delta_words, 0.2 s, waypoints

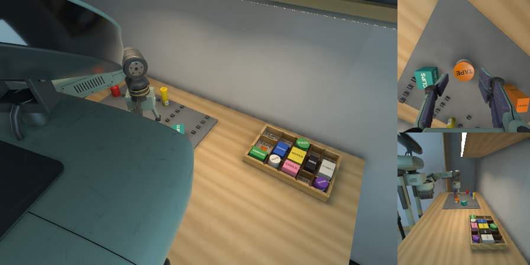R -182 580 599, 1 100 0, -100 1 -6, 64. Base. Camera 677, 0 71 70, 100 0 0

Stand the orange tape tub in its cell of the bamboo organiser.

R left 4 down 7 away 1 tipleft 1 B500500500
